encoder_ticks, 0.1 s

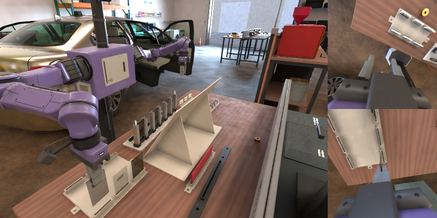R joints 113 77 67 83 -50 -109 -44, 498 -517 143, 0 0 -100, 100 -9 0, 3. L joints 127 109 72 123 -35 -142 81, 331 470 182, 0 0 -100, 17 -99 0, 46. Torso joints 790. Base. Camera 837 -738 537, -43 78 -45, 88 48 -1
3330,2919,2811,2996,1483,807,1550,3,3487,3292,2863,3453,1651,432,2972,46,790,0,0,2048

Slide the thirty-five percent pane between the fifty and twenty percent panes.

3400,2966,2818,3103,1533,704,1662,0,3487,3293,2864,3454,1651,431,2972,46,790,0,0,2048
